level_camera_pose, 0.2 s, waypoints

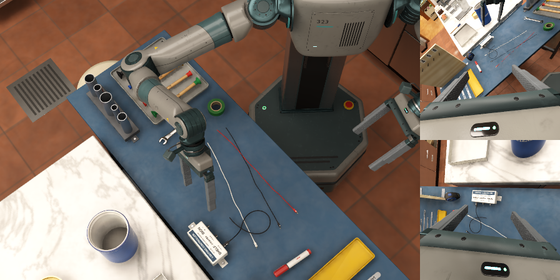R -128 1528 546, 3 88 -47, -56 40 73, 128. L 349 1387 621, -69 65 -32, -15 30 94, 128. Camera 1693, -6 90 43, 100 6 0
R468882387503588453444540573128 L587847405431565468485530594128

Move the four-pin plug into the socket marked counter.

R477891379497592460442531575128
